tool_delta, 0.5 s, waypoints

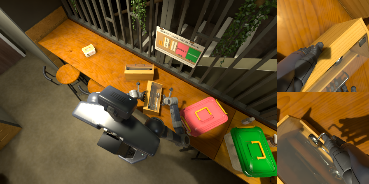R 122 1262 512, -83 46 32, 53 82 21, 31, tips 55 104 74, 27 146 94, 4 153 102, -18 144 98, -40 123 85. L 68 1236 525, 92 38 1, 36 -86 -36, 29, tips 55 -104 74, 27 -143 98, 4 -153 102, -19 -145 97, -40 -123 86. Base. Camera 1391, -4 91 42, 100 4 0

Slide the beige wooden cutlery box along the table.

R505491475503500500495t500500500i500489511m500499501r500500500l500500500 L505511474496501499495t500500501i500499498m499505506r501507508l500500500 B500500500
